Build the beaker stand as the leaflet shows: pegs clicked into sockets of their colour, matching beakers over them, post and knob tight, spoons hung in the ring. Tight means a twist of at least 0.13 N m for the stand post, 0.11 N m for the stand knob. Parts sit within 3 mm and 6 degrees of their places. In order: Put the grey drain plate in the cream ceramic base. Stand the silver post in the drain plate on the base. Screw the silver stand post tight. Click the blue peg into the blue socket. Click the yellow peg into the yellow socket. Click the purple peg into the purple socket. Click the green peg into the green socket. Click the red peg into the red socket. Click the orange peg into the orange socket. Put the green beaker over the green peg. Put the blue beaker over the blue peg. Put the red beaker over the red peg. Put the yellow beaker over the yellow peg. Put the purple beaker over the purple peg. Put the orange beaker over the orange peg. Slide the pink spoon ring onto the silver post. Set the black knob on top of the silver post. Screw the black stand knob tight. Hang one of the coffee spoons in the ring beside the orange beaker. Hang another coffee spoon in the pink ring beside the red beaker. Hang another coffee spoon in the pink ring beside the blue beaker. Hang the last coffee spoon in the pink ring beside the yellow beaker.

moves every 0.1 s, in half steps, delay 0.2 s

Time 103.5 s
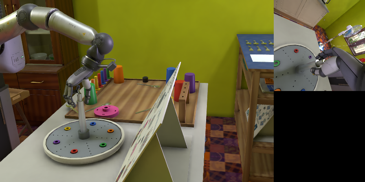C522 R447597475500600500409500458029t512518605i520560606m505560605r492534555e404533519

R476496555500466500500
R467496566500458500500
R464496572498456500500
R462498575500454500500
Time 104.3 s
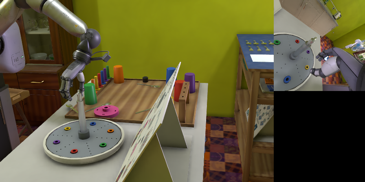C522 R440597492500600500432500427035t512516605i520563606m505563605r492534555e395515536

R464500576500452500500e447454514
R468500576500452500500e451462511
R472500577500452500500e454468505
R480500579500452502500e462474502
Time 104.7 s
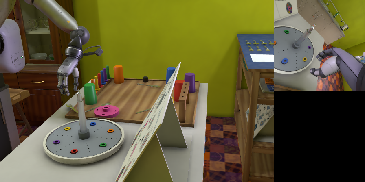C522 R434597505500600499455500411035t512516605i520563606m505563605r492534555e386506540

R489500582500452502500e469480507
R495500581500452502500e476484501
R499500583500452500500e480488502
R499502583502452500500e484490502
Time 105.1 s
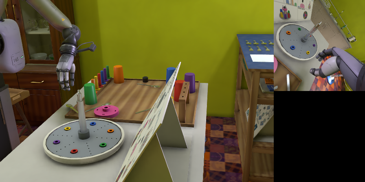C522 R430597518500600499481499402035t512516605i520563606m505563605r492534555e379501542

R499502583502452500500e488492497
R499502583500452500500e490494499
R499502583500452500500e495498494
R499502583500452500500e499500494
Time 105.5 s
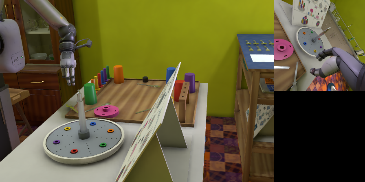C522 R430597532500600500510500400035t512516605i520563606m505563605r492534555e376500542

R499502583502452500500e502500496
R499502583502452500500e507504491
R499502585500452500500e509504493
R501500582500452500500
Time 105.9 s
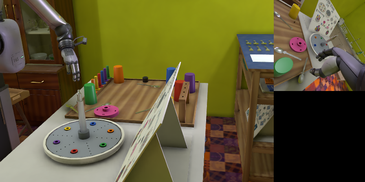C522 R430598545500600499537499407035t512516605i520563606m505563605r492534555e376499542

R501500582500452500500
R501502582500452500500e514508500
R503504582500452500500e522512496
R509506580502452500500
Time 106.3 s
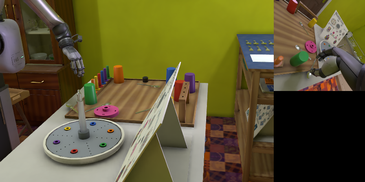C522 R430598559500600499561499421035t512516605i520563606m505563605r492534555e377500542

R517506579502452500500
R524508578500452500500
R528510577500452500500
R532512575500452502500e530522513
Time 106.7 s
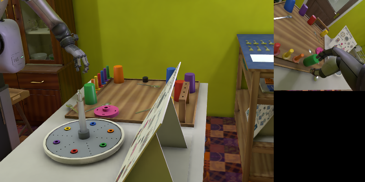C522 R432599572500600500581499441035t512516605i520563606m505563605r492534555e380502543

R534512573500452500500e531526511
R534512573502450500500
R534512573502450500500
R534510573500452500500
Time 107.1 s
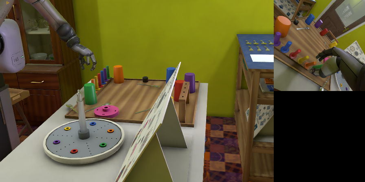C522 R437601585500600499594500466035t512516605i520563606m505563605r492534555e385506546

R534510573500452500500
R532512571500454500500e539540504
R529510567502456500500e545546491
R524508554502466500500e539540490
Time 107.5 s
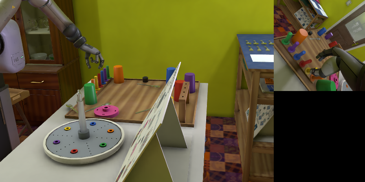C522 R443603597500600499600500494035t512516605i520563606m505563605r492534555e390511548

R518504536502476498500e526528495
R510502521500486498500
hold
hold
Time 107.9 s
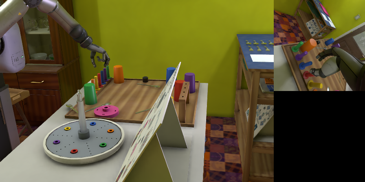C522 R448604607500600500599500515035t512516605i520563606m505563605r492534555e396517547

hold
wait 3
R498500498
hold
hold
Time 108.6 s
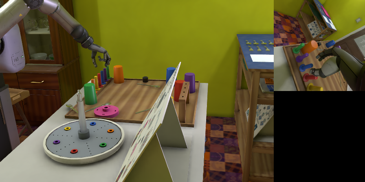C522 R448605608500600500598500518035t512516605i520563606m505563605r492534555e397518548

hold
R498508500t500502500i500498500m500498500
R498518500t501509498i500496499m500497499
R498536500t500502500i500498500m500498500e516522500
R498550500502500502500t501510498i500495499m500496499e528538495
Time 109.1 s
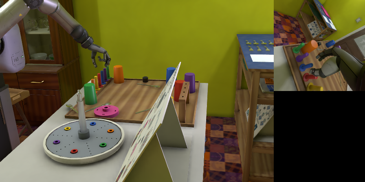C522 R448605608500600500598500518034t512516605i520563606m505563605r492534555e397518548

R498560500t500497501i500501500m500500501e535552490
R498560500e535556488
R498550500e529550489
R498536500e521538492
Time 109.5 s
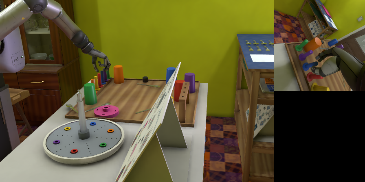C522 R448612608500600500598500518023t513523604i520558605m505559604r492534555e401523547

R498520500e513524495
hold
hold
R500500500
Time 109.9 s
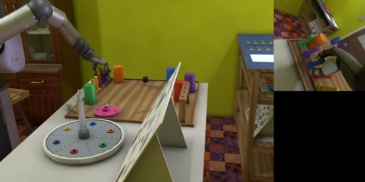C522 R448619608499600501598500518030t513518605i520561605m505561605r492534555e405530546

hold
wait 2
Rt501507500i498494500m498494500
Rt501510500i499495501m498494501
Rt501510500i499495501m498494501
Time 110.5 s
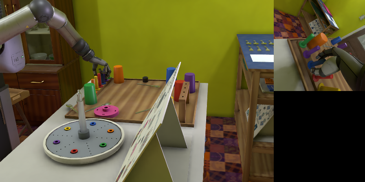C522 R448620608500600501598500518030t513518605i520561605m505561605r492534555e405531545

Ri500495500m499493500
Ri499494500m500494499
Ri499494499m500495499
hold
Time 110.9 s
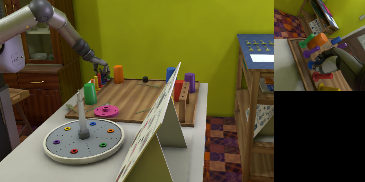C522 R448620608500600501598500518013t514528605i518554606m503553606r492534555e405531545

Rt499501499i500496499m500496498
Rt499502499i500495499m501495498
Rt499503498i500493499m501495498
Rt499505498
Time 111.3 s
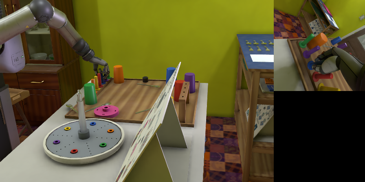C522 R448620608500600501598500518010t514527605i518550605m503549605r492534555e405531545

Rt499508498m500497499
Rt499510498m500499500
hold
R498492500t498504500i499504500m499502501
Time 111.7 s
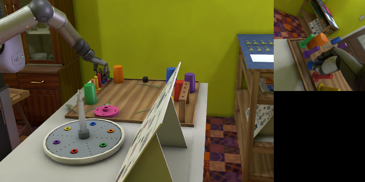C522 R448620608500600501598500518009t513526604i518548606m504548605r492534555e405531545

R498478500t499505500m499502500
R498452500t499506499i499504500
R498422500m500498499
R500398498t500505498i500498499m501495498
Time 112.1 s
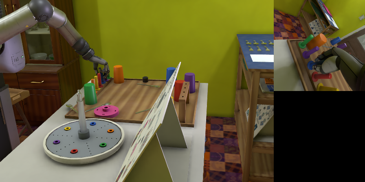C522 R448618608500600501598500518010t512529605i517552606m503551606r492534555e405530545

R499386494t500503498i500494499m501492497e472450465
R499394476500502500500e473454453
R501416450500504500500e473460440
R502444421498508500500t499501500m500499500e474468426
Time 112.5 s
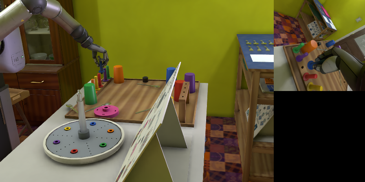C522 R448602607500600501598500518009t512529604i517551606m503550606r492534555e401522541

R503472395498510500500
R505490377500512500500t500503500m501499500
R506502369500512500500t501506499
R504506367500512500500t501508499m501498499e465496403
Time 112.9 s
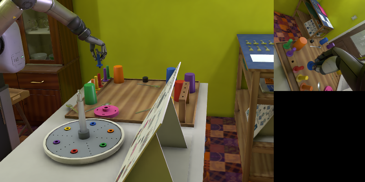C522 R448593593500600500599500514010t511526605i517549606m503550606r492534555e396517530

R504508367500512500500t502509498m501497498e463502403
R504508369498512500500e462508406
R504510369498512500500
R504518369498512500500
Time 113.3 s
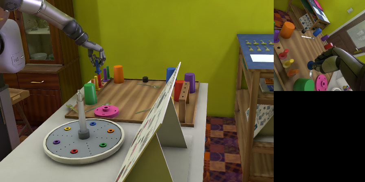C522 R449594571500600501600500507009t512528605i517550606m504550606r492534555e390515514

R504524371500512500500
R504532373500512500500
R505538375500512500500e460534430
R505542375498512500500e463538434
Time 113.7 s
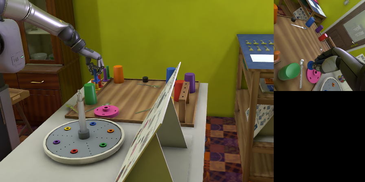C522 R450597549500600501600500500009t513529605i517550606m505550605r492534555e383517499

R505544375498512500500e461540438
R505544375498512500500e462540444
R503544377500512500500
R503542379500512500500
